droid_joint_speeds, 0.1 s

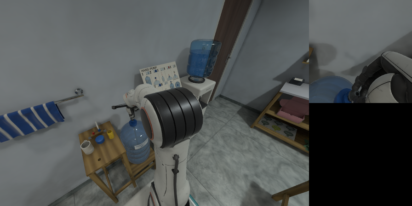R joints 12 3 119 -22 26 15, 605 -118 113, -1 0 -100, 93 -37 -1, 5, tips 22 52 177, 34 82 178, 9 76 178, -15 61 79, -31 59 72. Torso joints 396. Base. Camera 11 104 698, 64 -48 -60, -60 -80 0

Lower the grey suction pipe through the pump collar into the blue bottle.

[0.00, 0.06, 0.04, -0.06, -0.11, 0.12, 1.00, 0.000, 0.000, 0.000, 0.000, 0.000, 0.000, 0.000, 0.000, 0.000, 0.000, 0.000, 0.000, 0.000, 0.000, 0.000, 0.000, 0.000, 0.000, 0.00]
